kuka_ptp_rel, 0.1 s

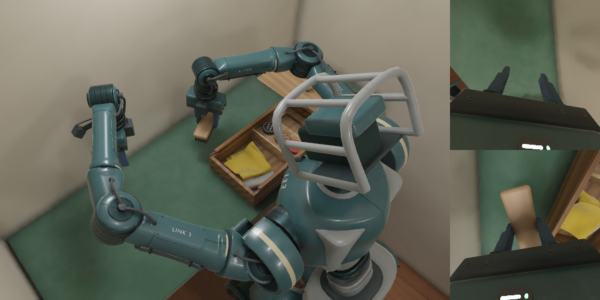R joints 104 14 -90 79 -78 95 -52, 490 -16 118, 2 1 -100, -89 -46 -2, 45. L joints 124 39 -114 77 -65 95 -87, 523 261 183, 0 1 -100, 86 -51 0, 61. Torso joints 263. Base. Camera -132 481 1013, 45 -41 -80, -69 -72 -2

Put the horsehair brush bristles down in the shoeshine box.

R: PTP_REL {A1 0.48, A2 3.54, A3 1.03, A4 4.59, A5 0.78, A6 0.89, A7 -3.10}
R: GRIP(35.4)
